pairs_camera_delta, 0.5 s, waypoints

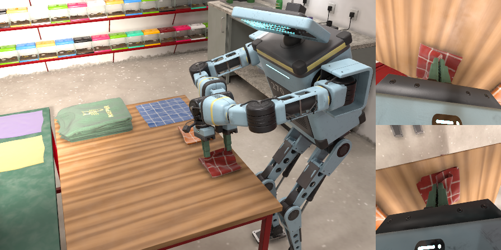R 173 97 1507, 12 96 25, 38 18 -91, 2. L 80 122 1471, 14 96 24, -38 -17 91, 3. Base. Camera 1693, -2 -86 -50

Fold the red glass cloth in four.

R: position x=-10 y=+13 z=+33 rotation rx=-13.6 ry=+3.2 rz=-5.4 grip=-2 | L: position x=-9 y=+12 z=+30 rotation rx=-13.6 ry=+3.5 rz=-4.7 grip=-3 | base forward=+0 left=+0 turn_left=+0.0
